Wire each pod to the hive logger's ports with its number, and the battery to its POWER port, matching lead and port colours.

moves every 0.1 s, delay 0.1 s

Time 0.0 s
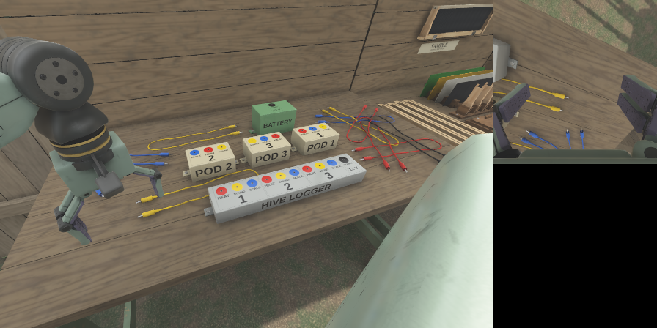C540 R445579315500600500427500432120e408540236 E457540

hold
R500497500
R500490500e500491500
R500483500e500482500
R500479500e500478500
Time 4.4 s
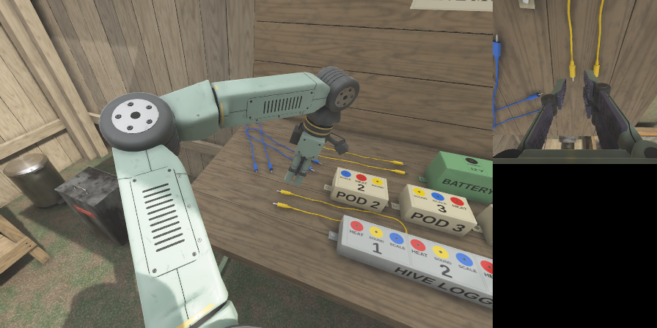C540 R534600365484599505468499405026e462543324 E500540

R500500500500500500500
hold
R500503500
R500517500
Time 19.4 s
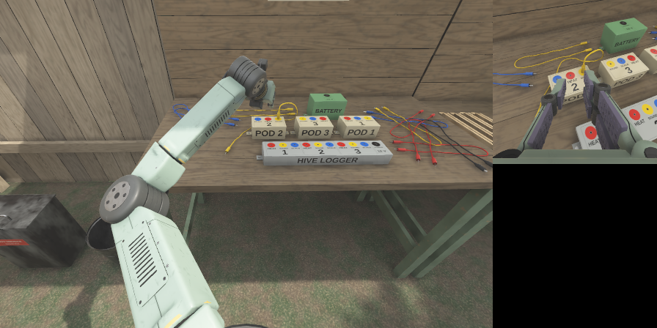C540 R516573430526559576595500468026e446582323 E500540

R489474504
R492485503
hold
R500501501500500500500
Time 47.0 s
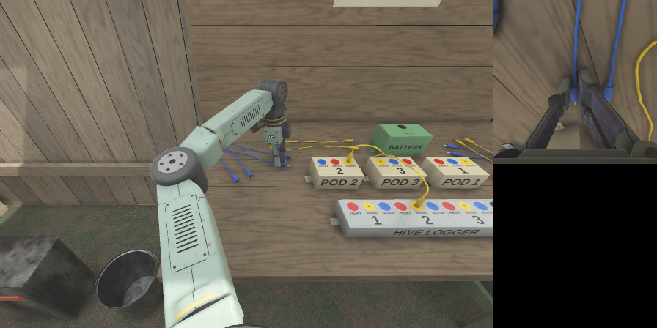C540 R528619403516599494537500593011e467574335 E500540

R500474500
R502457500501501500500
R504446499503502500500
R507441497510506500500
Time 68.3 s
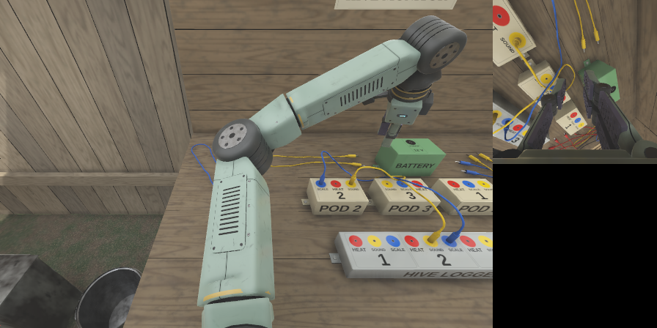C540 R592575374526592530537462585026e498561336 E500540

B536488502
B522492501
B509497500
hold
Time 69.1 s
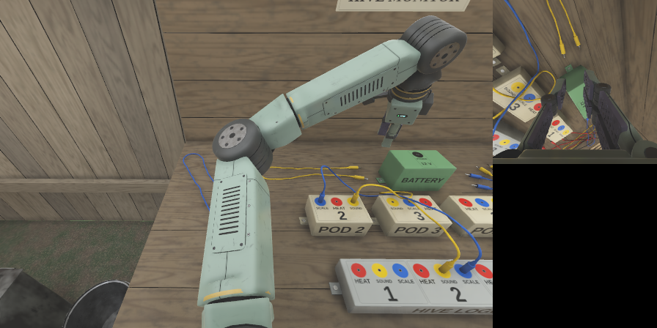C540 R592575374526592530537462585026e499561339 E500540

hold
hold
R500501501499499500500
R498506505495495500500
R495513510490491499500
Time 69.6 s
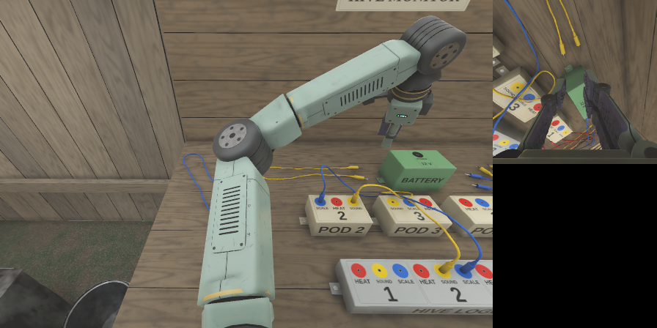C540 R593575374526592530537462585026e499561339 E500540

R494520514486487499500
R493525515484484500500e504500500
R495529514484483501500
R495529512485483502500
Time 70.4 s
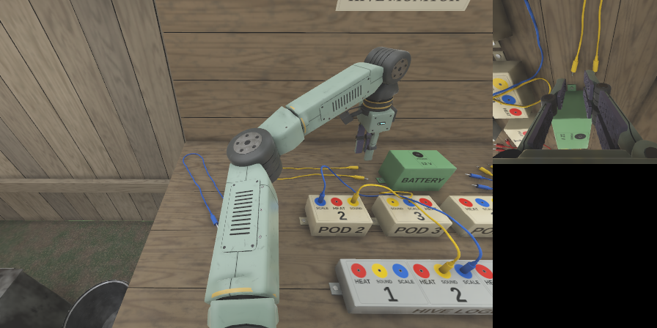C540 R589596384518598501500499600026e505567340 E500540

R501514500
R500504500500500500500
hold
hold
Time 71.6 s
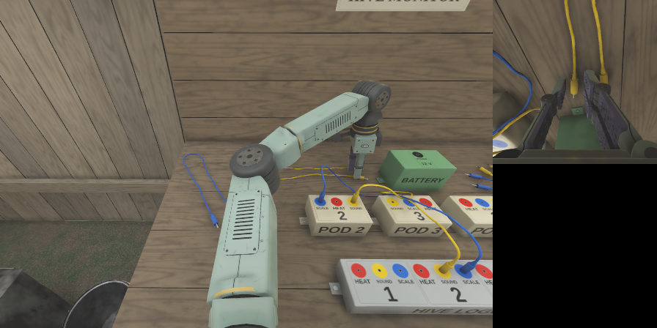C540 R589615385517598495525500597026e505577341 E500540

R500506500
hold
hold
R500502500500500500474
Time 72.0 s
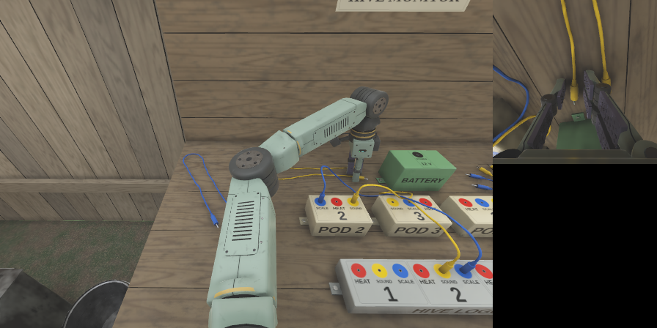C540 R589618385517598496525500597026e505579341 E500540

hold
hold
hold
hold
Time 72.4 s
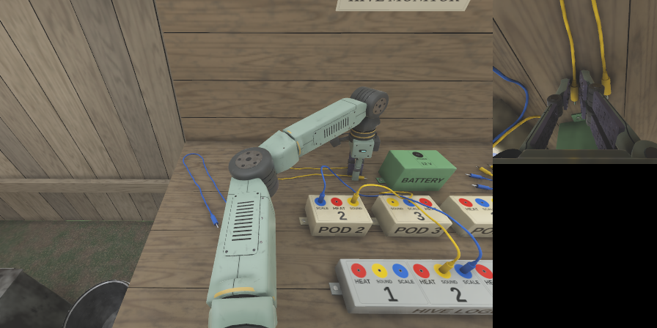C540 R589618385517598496526499597012e504579341 E500540

hold
hold
hold
hold
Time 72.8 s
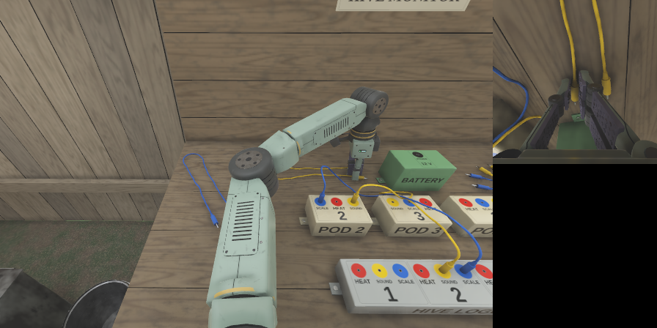C540 R589618385517598496526500597011e504579341 E500540

hold
R500488500
R499472500
R497454501504499497500
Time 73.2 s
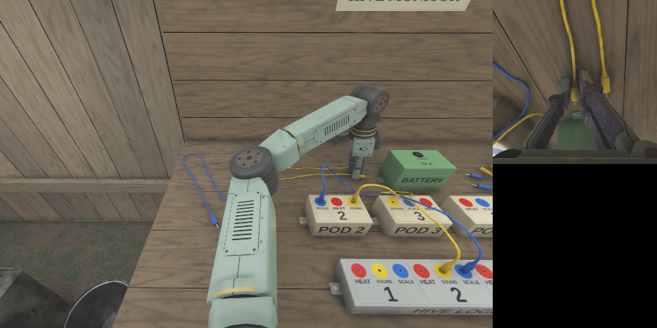C540 R589615385517598496525500597011e505578341 E500540

R495443503508498494500
R491437506514497489500e472480499
R488439508518497485500e459488497
R484446510521498484500e455495496
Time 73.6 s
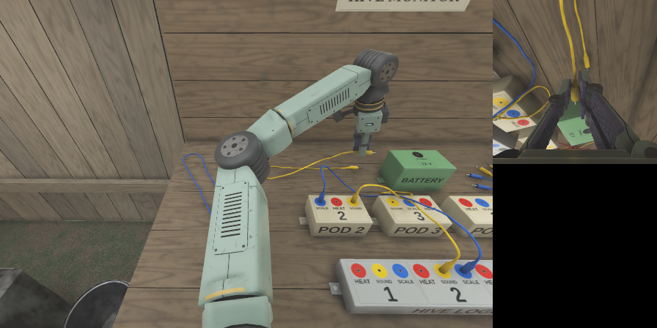C540 R586591387528595512521482596011e498569341 E500540

R483454512522501486500
R484463513523507489500
R485472512524512494500
R486479512525514498500
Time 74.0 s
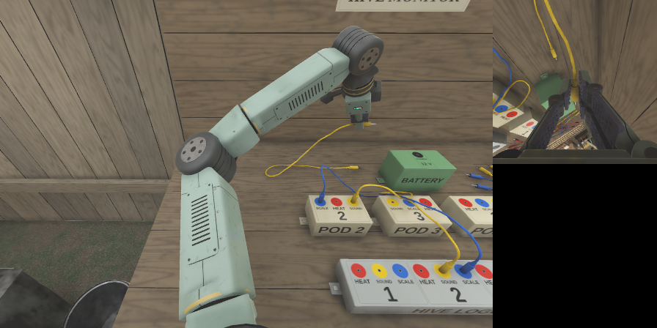C540 R579572392546580539520448583011e480568338 E500540

R486481512526514500500
R486484512526514501500
R486486511525513502500
R486489511525511504500
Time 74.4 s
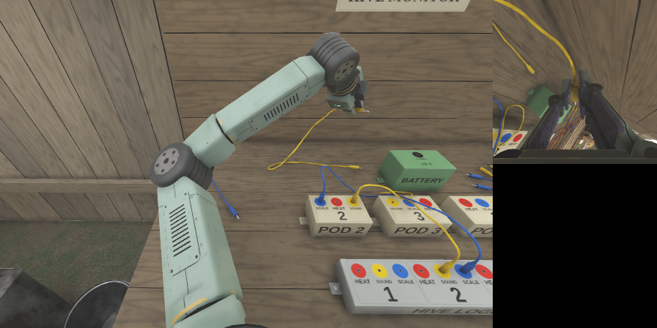C540 R573565397556562555535422552011e468572335 E500540

R487490512526510505500
R487493512526510506500
R487494511527509507500
R487496510527508508500
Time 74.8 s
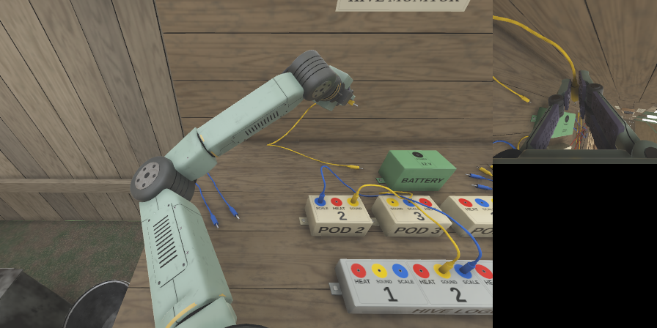C540 R568561402561543567547413513011e458577331 E500540

R488498509526506509500
R489500509524505509500
R490501508522504509500
R491502506518503509500
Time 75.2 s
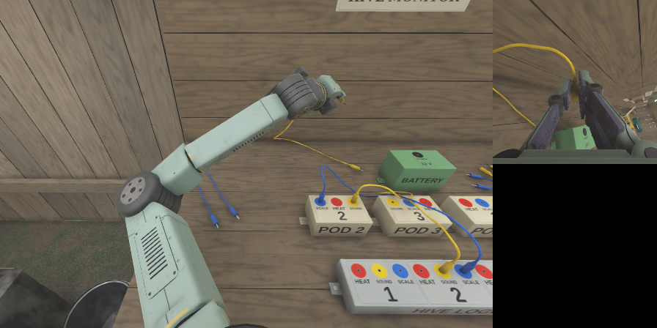C540 R563560406563525574558422476011e451583326 E500540

R494502504515503508500
R496502503509502506500
R499501501503500502500
hold
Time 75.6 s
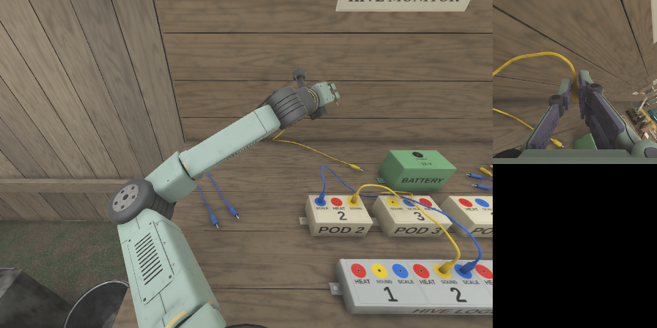C540 R560561407563517575564434461011e447586324 E500540

hold
hold
B498499500
B491496500
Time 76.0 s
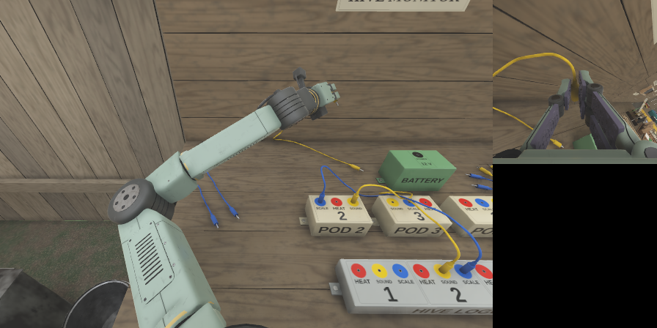C540 R560561407563517576564434462011e448586324 E500540

B480492500
B469487499
B460482499
B452478499
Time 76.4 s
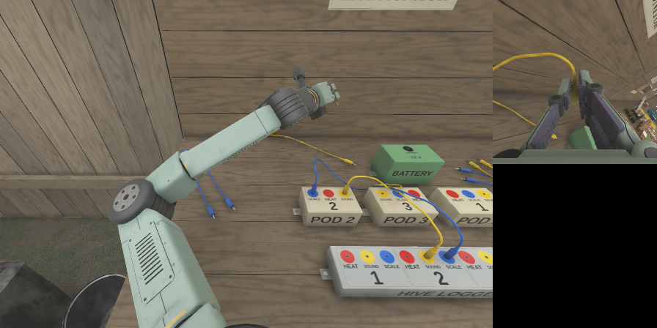C540 R560561407563517576564433462011e447586326 E500540

B447476499
B443474499
B440473499
B440473499
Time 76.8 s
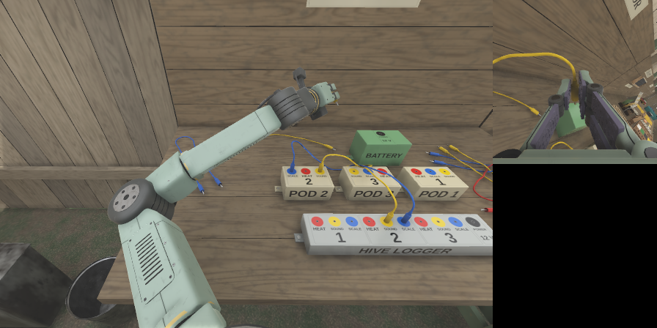C540 R560561407563517576564434462011e446586327 E500540

B442474499
B447477499
B452479499
B460482499
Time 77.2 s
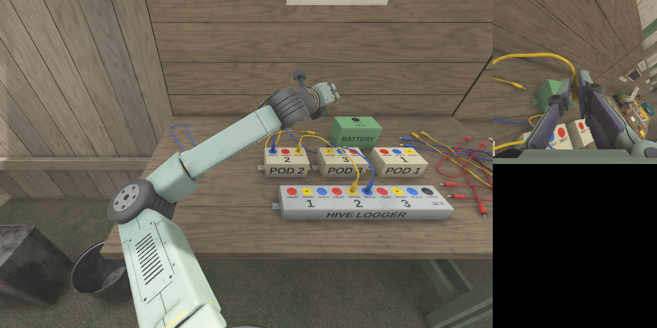C540 R560561407563517576564434462011e446586327 E500540

B469486500
B479491500
B490496500
hold
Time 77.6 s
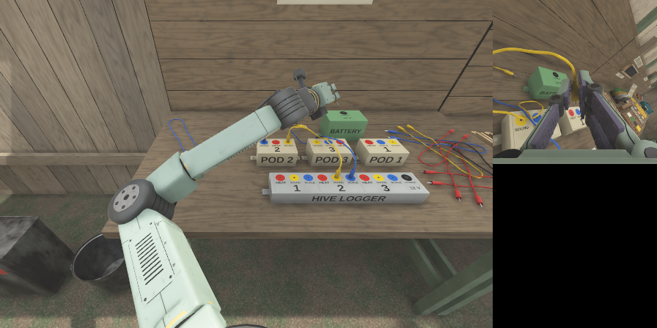C540 R560560407563517576564434462011e447586325 E500540

hold
hold
hold
hold
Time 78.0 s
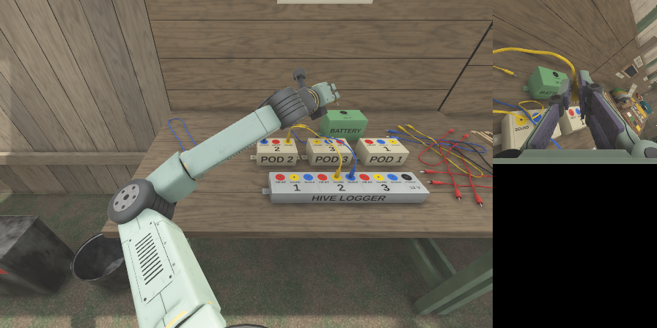C540 R560561407563517576564434462011e448586324 E500540

hold
hold
R497501502504501505500
R494504504509502511500
R492506505512504515500
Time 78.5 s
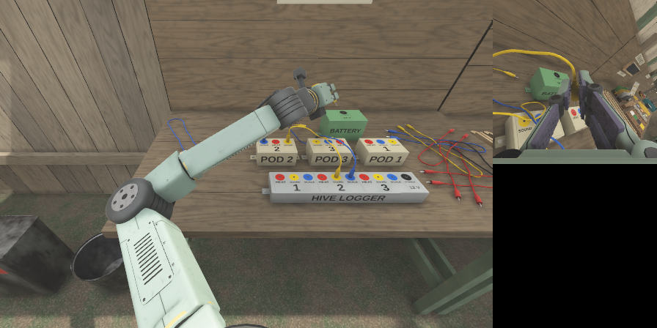C540 R560561408563518576567439459011e447585324 E500540

R492508504514504517500
R492511503515504517500e488485491
R493515502515504518500
R493519499514504518500
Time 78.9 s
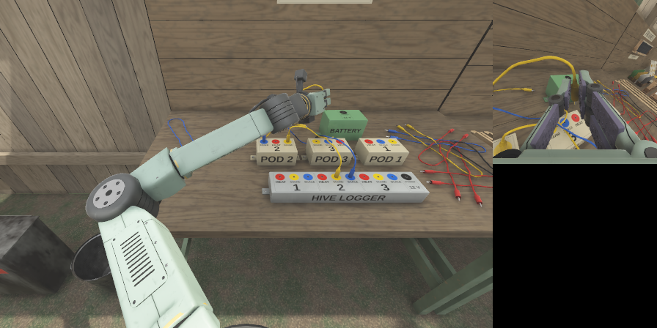C540 R556565410563517576576467444011e443580320 E500540

R494523497514504517500
R495525495512504514500
R497526493507503510500
R498526492504501506500e494514494
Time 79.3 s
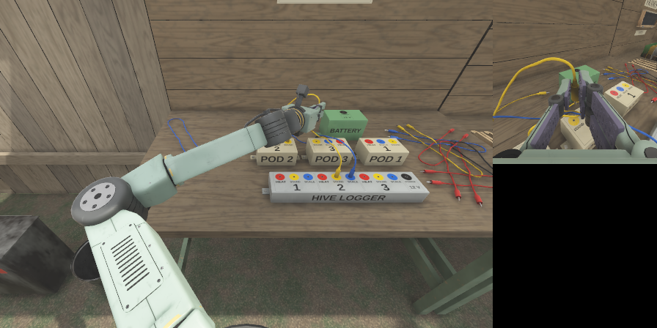C540 R554575408563517576577496436011e439579317 E500540

R499522492e497517496
R500513495
hold
hold
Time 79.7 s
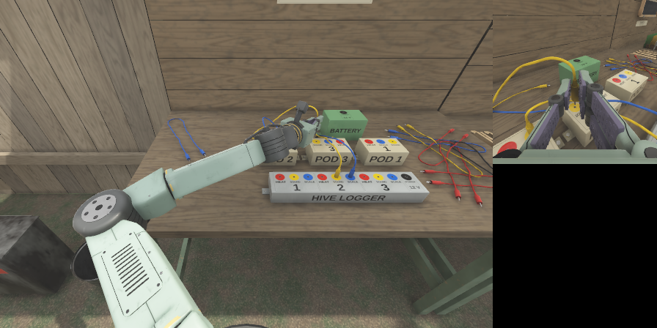C540 R553583405563518576577500436011e437585315 E500540

hold
hold
R500500501
R500500502
hold
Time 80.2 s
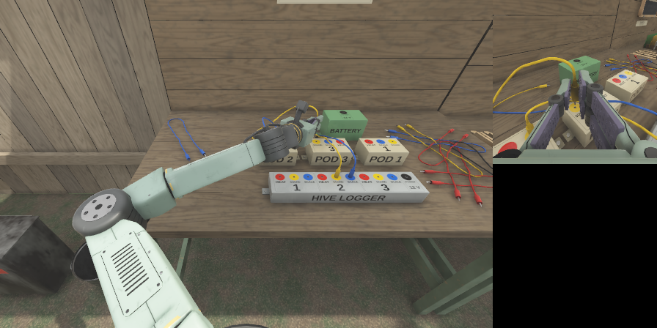C540 R553582406563518576577500436011e437585315 E500540

hold
hold
R501508500
R502516501501500501500
R502521502
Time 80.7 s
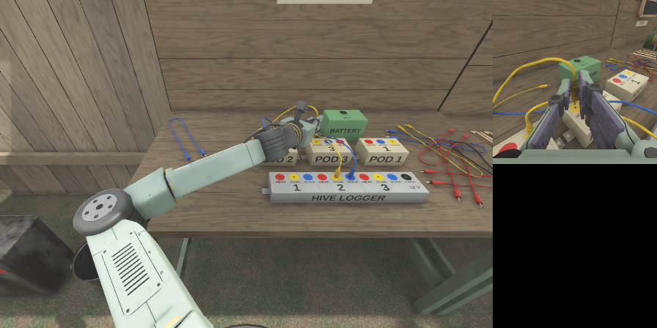C540 R554584406563518576577500436011e437586315 E500540

R501520501
R500518500
R500516500
R500515500e502518497
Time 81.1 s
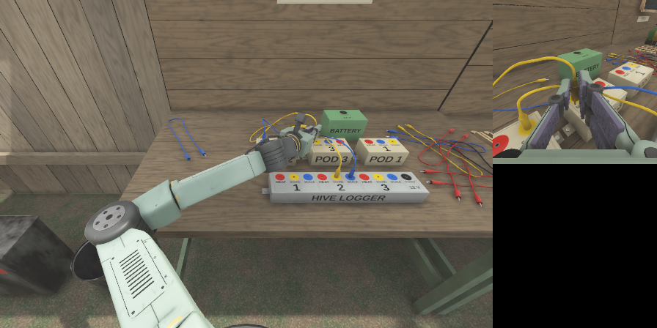C540 R554592406563518576577501436011e438594315 E500540

R501512501e502518497
R502507503e505511501
R505502506
R507500507
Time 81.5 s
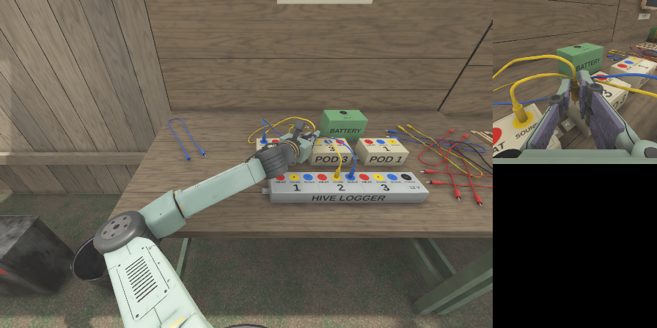C540 R554597407563518576577501436011e440601314 E500540

R506499507
R506500507
R506500507
R506500508
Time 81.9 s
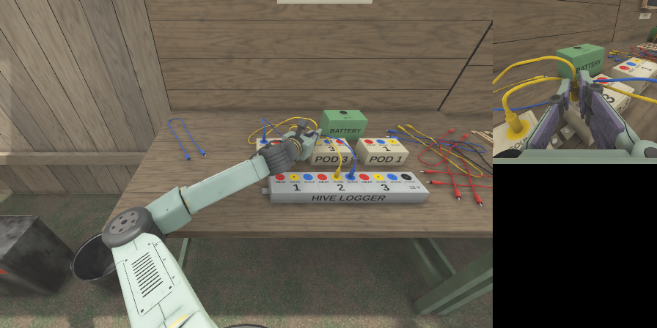C540 R557597410563518576577501436011e443600317 E500540

R506500507
R507500507
R506499507
hold
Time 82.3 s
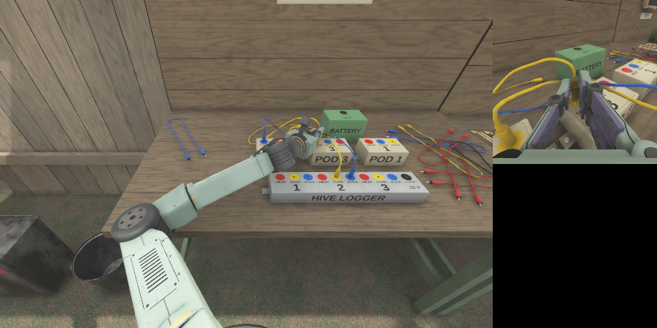C540 R560597413563518576577501436011e446600319 E500540

R501501502
R500504500
R500507500
R500506500
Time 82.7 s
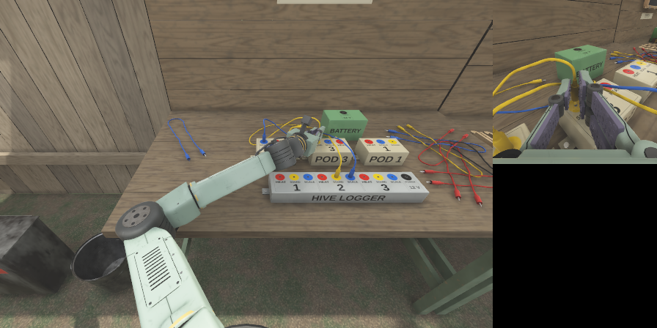C540 R561598415563518576577501436011e447601320 E500540

hold
hold
hold
R500506501499500501500
R500510501498500502500
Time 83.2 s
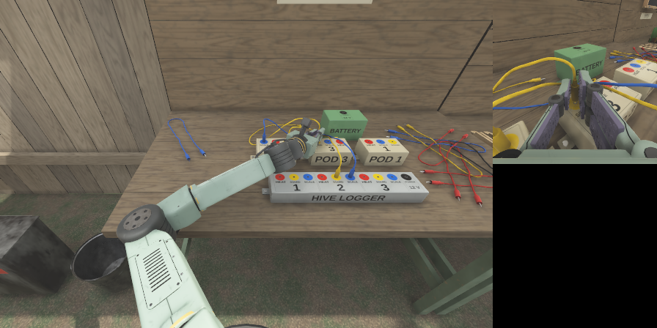C540 R561599414563517576577501436011e447602320 E500540

R500514501498500502500e499495501
R500517501497500503500e500493502
R500515501e499495501
R500512501e500498501
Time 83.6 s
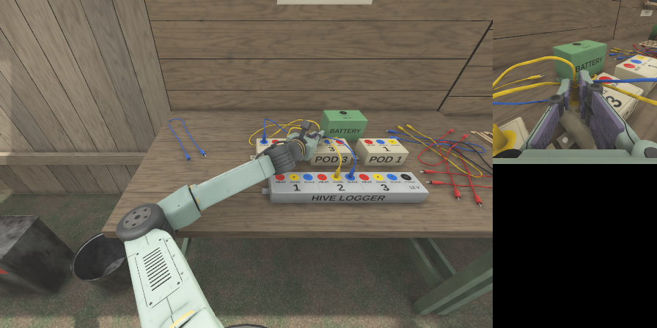C540 R561601415563518575577502436011e447602320 E500540

R500506501499500501500
R499500501500500499500
R499499501501500499500e502509498
hold
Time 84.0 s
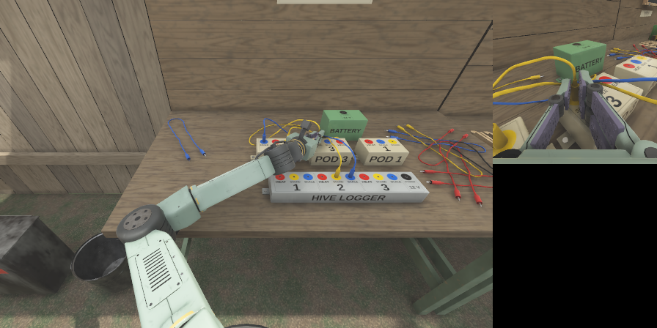C540 R561601414563518575577501436011e447603320 E500540

hold
hold
R500499501500499500515
hold
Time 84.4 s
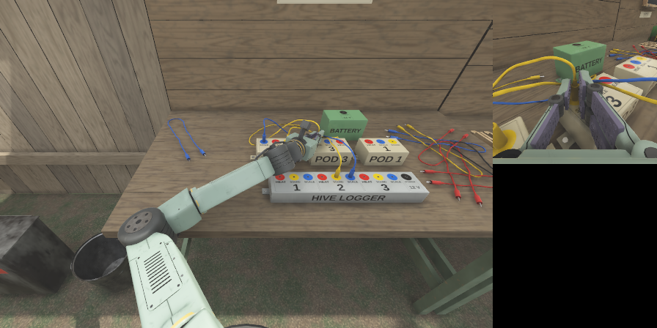C540 R561601414563518575577501436011e447604319 E500540

R500499501501500500500
hold
hold
hold
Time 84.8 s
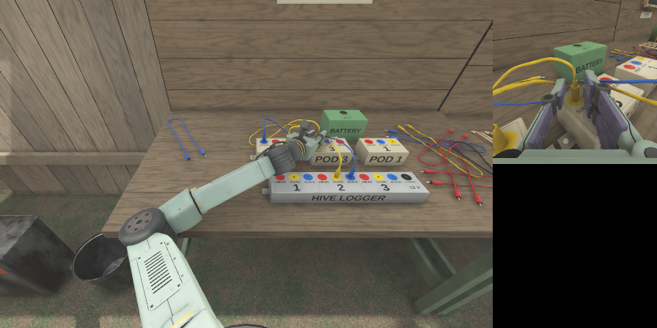C540 R561601415563517576577501436026e447605319 E500540

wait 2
R493494491
R485487481499500500500
R479476475495499498500
R479470474489499496500e475464488
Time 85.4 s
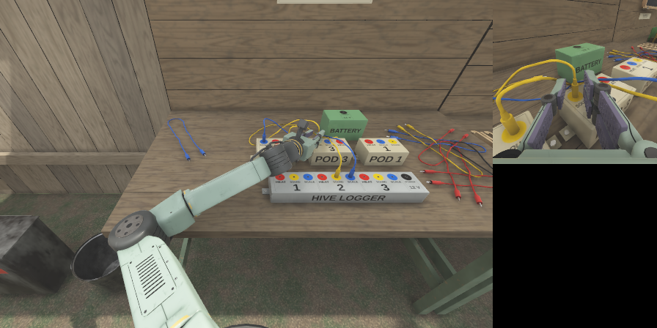C540 R557597409563518576577500436026e444604317 E500540

R484469479482498495500
R492472487477497494500
R498476492475496493500
R500478495474494492500
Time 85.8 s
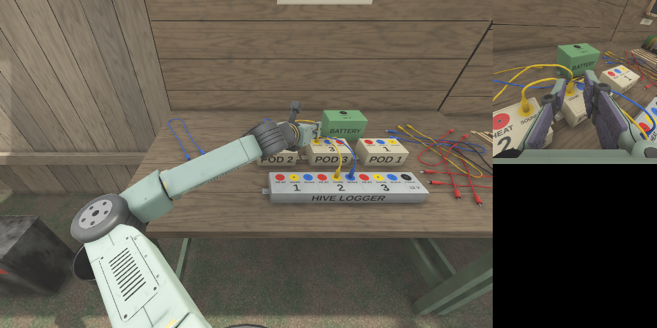C540 R551585402562533571578477443026e436587314 E500540

R502482497474493493500e511465510
R504484498473492494500
R505487499474491495500
R506490500475489495500
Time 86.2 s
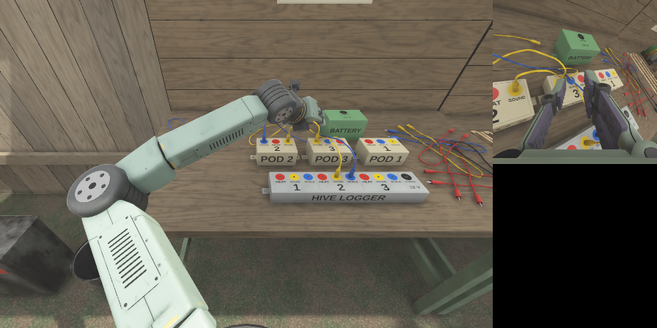C540 R552577400559553561580450466026e440572318 E500540

R506493501475488496500
R506496501475487497500
R506499500476486498500
R506501500477486498500
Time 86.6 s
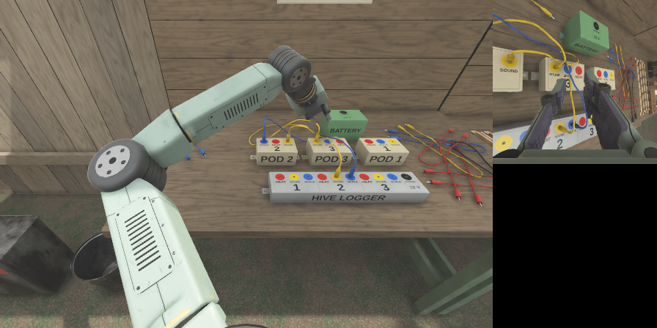C540 R554574401552570548580439502026e450562324 E500540

R505503500479486499500
R504505501481487500500
R504505500484488501500
R503505500487490501500
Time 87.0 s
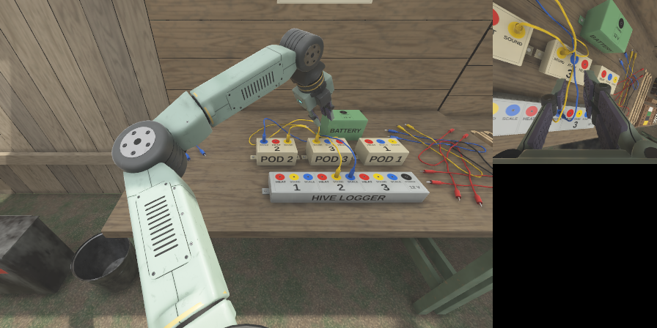C540 R556575401545582534575444536026e459556328 E500540

R502503500493494501500
hold
hold
hold
B503500500
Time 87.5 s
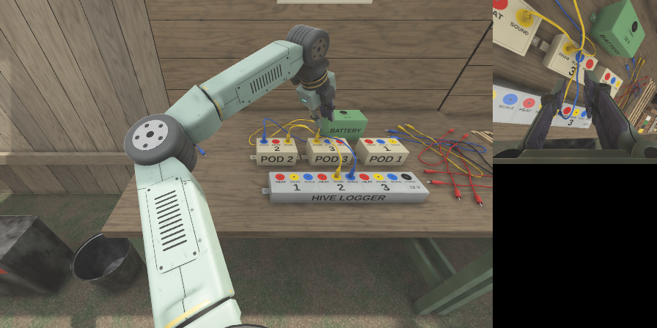C540 R557576400542586530572449546026e464554330 E500540

B512500500
B524501500
B536501501
B547501501
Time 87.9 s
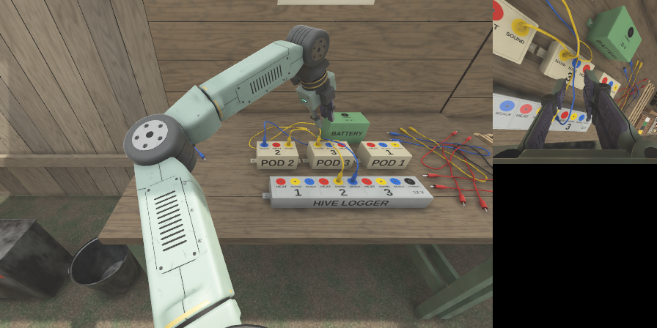C540 R557576401541586530572449546026e464554328 E500540

B555500501
B561500501
B566501501
B564501501
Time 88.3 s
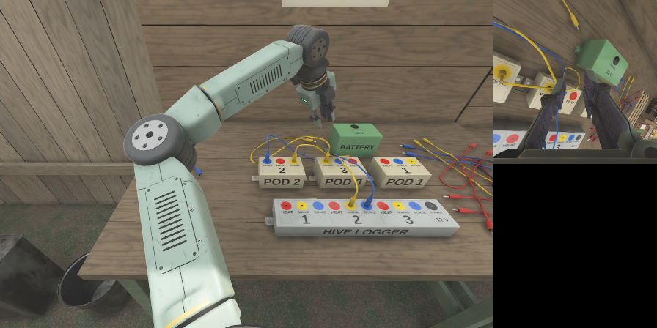C540 R557576401542586530572449546026e464554326 E500540

B562501501
B559501501
B551501501
B543501501
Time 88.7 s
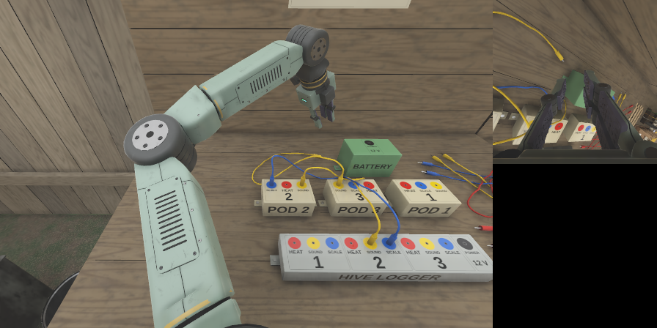C540 R557577400542586530572449546026e464554327 E500540

B532500501
B519500500
hold
hold
